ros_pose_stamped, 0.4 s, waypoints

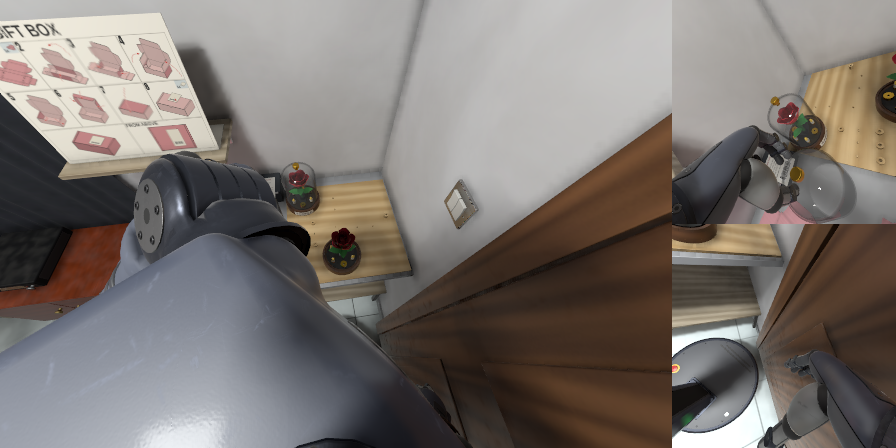R 153 -164 893, -43 0 -90, 89 15 -43, 96, tips 15 -12 123, 21 106 124, 4 106 125, -13 107 122, -28 104 102. L 166 579 1035, -1 0 -100, -97 -23 1, 34, tips 15 -22 125, 24 -72 125, 7 -71 126, -10 -40 66, -21 -39 60. Base. Head 51 60. Camera 92 52 1625, 31 38 -87, 77 -63 0
right_pose: {position: {x: 0.1529, y: -0.1637, z: 0.8930}, orientation: {x: -0.637, y: -0.738, z: 0.143, w: 0.168}}
right_gripper: {position: 0.0960}
right_thumb: {thumb_x: 0.0149, thumb_y: -0.0120, thumb_z: 0.1231}
right_index: {index_x: 0.0211, index_y: 0.1057, index_z: 0.1242}
right_middle: {middle_x: 0.0039, middle_y: 0.1063, middle_z: 0.1253}
right_ring: {ring_x: -0.0126, ring_y: 0.1067, ring_z: 0.1216}
right_little: {little_x: -0.0282, little_y: 0.1044, little_z: 0.1022}
left_pose: {position: {x: 0.1660, y: 0.5786, z: 1.0354}, orientation: {x: 0.786, y: -0.619, z: -0.002, w: 0.002}}
left_gripper: {position: 0.0345}
left_thumb: {thumb_x: 0.0149, thumb_y: -0.0220, thumb_z: 0.1246}
left_index: {index_x: 0.0240, index_y: -0.0716, index_z: 0.1254}
left_middle: {middle_x: 0.0068, middle_y: -0.0713, middle_z: 0.1257}
left_ring: {ring_x: -0.0097, ring_y: -0.0398, ring_z: 0.0660}
left_little: {little_x: -0.0211, little_y: -0.0394, little_z: 0.0599}
base: {forward: 0.0000, left: 0.0000, turn_left: 0.000}
head: {pan: 0.885, tilt: 1.051}

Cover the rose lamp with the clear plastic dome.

right_pose: {position: {x: 0.1527, y: -0.1640, z: 0.8929}, orientation: {x: -0.637, y: -0.738, z: 0.143, w: 0.168}}
left_pose: {position: {x: 0.1685, y: 0.5797, z: 0.9960}, orientation: {x: 0.783, y: -0.622, z: -0.001, w: -0.002}}
left_gripper: {position: 0.0344}
left_thumb: {thumb_x: 0.0150, thumb_y: -0.0220, thumb_z: 0.1246}
left_index: {index_x: 0.0240, index_y: -0.0717, index_z: 0.1254}
left_middle: {middle_x: 0.0068, middle_y: -0.0714, middle_z: 0.1257}
left_ring: {ring_x: -0.0097, ring_y: -0.0398, ring_z: 0.0659}
left_little: {little_x: -0.0209, little_y: -0.0394, little_z: 0.0601}
head: {pan: 0.883, tilt: 1.050}
